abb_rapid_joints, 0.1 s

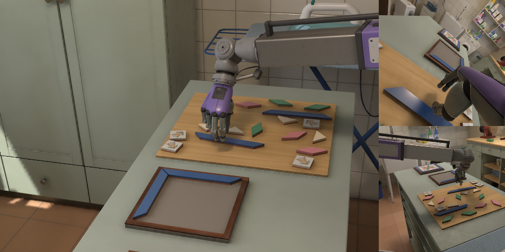R joints 9 78 246 36 -86 -104, 738 -1 56, 0 -1 -100, 0 100 -1, 33, tips 15 23 122, 24 72 123, 6 72 123, -9 31 78, -18 32 70. Torso joints 706. Base. Camera 286 1260 814, 35 -80 -48, -92 -38 -4
MoveAbsJ [8.9,78.3,246.5,35.8,-85.8,-104.3], vmax, fine, tool0;
g_MoveTo 33.2;
Set_thumb [15.2,23.4,121.8];
Set_index [23.9,71.6,123.1];
Set_middle [6.0,71.6,122.8];
Set_ring [-8.7,31.3,78.4];
Set_little [-18.3,31.9,70.2];
Set_torso [706.5];
Set_base [0.0,0.0,0.0];

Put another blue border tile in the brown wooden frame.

MoveAbsJ [11.6,77.5,251.4,36.2,-86.2,-106.3], vmax, fine, tool0;
g_MoveTo 33.3;
Set_thumb [15.3,23.2,121.8];
Set_index [23.8,71.6,123.0];
Set_ring [-8.5,31.4,77.0];
Set_little [-17.7,32.4,70.3];
Set_base [0.0,0.2,0.0];
